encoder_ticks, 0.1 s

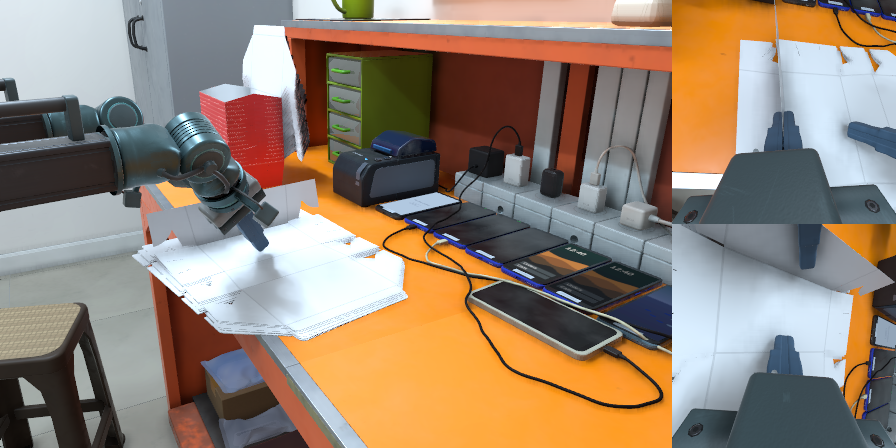R joints -54 219 233 26 -59 -102, 558 670 32, 1 64 -77, 52 65 55, 0. L joints 57 62 94 18 -48 -7, 483 743 46, 55 44 -71, 77 -60 23, 0. Torso joints 487. Camera 909 -61 366, -28 89 -36, 96 29 -1
1438,219,233,2344,1382,882,0,2699,62,94,2251,1501,1968,0,487

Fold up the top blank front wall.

1459,222,236,2438,1338,824,40,2707,62,93,2279,1501,1956,0,487
